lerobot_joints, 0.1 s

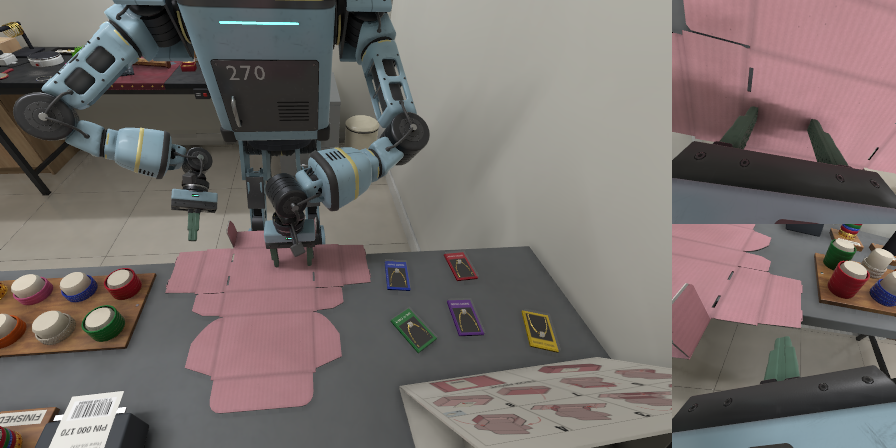R joints 75 45 -129 125 -25 -89 98, 350 -219 776, 82 -3 -57, 20 -92 33, 0. L joints 73 16 -81 85 56 -85 67, 451 46 775, 1 0 -100, -1 -100 0, 70. Torso joints 471. Base. Camera 941 86 1374, -71 9 -69, 10 99 3
{"right_j1.pos": 74.7, "right_j2.pos": 44.6, "right_j3.pos": -129.1, "right_j4.pos": 125.1, "right_j5.pos": -24.5, "right_j6.pos": -88.6, "right_j7.pos": 98.3, "right_grip.pos": 0, "left_j1.pos": 72.7, "left_j2.pos": 16.3, "left_j3.pos": -81.2, "left_j4.pos": 84.8, "left_j5.pos": 56.4, "left_j6.pos": -85.0, "left_j7.pos": 66.8, "left_grip.pos": 64, "t1.pos": 470.7, "forward.pos": 0.0, "left.pos": 0.0, "turn_left.pos": 0.0}

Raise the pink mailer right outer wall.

{"right_j1.pos": 68.5, "right_j2.pos": 43.6, "right_j3.pos": -124.5, "right_j4.pos": 114.8, "right_j5.pos": -32.5, "right_j6.pos": -84.2, "right_j7.pos": 98.1, "right_grip.pos": 0, "left_j1.pos": 72.4, "left_j2.pos": 16.1, "left_j3.pos": -81.5, "left_j4.pos": 83.7, "left_j5.pos": 56.0, "left_j6.pos": -84.1, "left_j7.pos": 66.2, "left_grip.pos": 64, "t1.pos": 470.1, "forward.pos": 0.0, "left.pos": -0.2, "turn_left.pos": 0.0}
